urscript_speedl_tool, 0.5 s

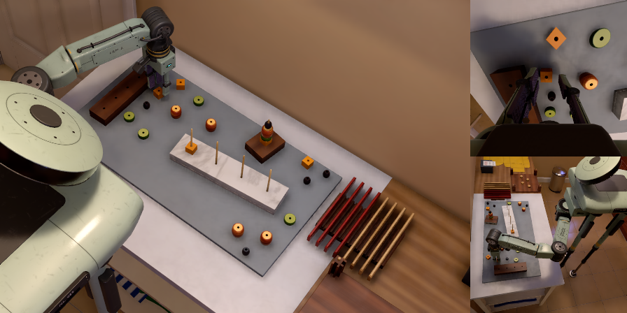R -126 1588 1330, 0 100 0, 69 0 -73, 37. Base. Camera 1649, 5 82 56, 100 -6 0

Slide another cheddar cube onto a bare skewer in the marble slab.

speedl(in_tool([-0.005, -0.005, 0.019, -0.01, 0.00, 0.01]), a=5)
rq_move(176)
set_base([0.000, 0.000, 0.000])
